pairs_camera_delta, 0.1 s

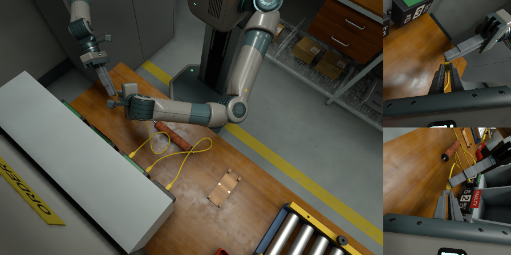R -327 -145 981, 37 89 27, -12 34 -93, 7. L -288 -132 967, -51 -27 82, -3 -94 -33, 14. Base. Camera 965, 6 -40 -91

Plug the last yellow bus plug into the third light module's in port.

R: position x=+0 y=+0 z=+0 rotation rx=+0.2 ry=-0.4 rz=+0.2 grip=+15 | L: position x=+0 y=+0 z=+0 rotation rx=+0.0 ry=+0.0 rz=-0.1 grip=-13
